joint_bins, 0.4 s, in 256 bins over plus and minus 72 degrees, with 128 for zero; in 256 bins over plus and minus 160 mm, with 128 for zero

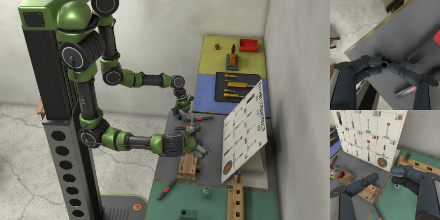R joints 20 -7 111 62 -99 40, 520 -200 1102, 70 32 -64, 42 -91 0, 23, tips 0 -21 130, 12 20 130, -12 20 130. L joints 16 -6 83 30 -64 109, 416 285 852, -11 12 -99, 70 -70 -16, 12, tips 0 16 128, 12 -14 130, -12 -13 130. Torso joints 832. Base. Camera 424 -1361 2223, -4 78 -62, 100 4 -2

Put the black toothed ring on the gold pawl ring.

128 128 128 128 128 128 47 128 128 128 128 128 128 128 128 128 128 127 132 127 126 130 0 128 128 128 128 129 128 128 129 128 128 128 128 128
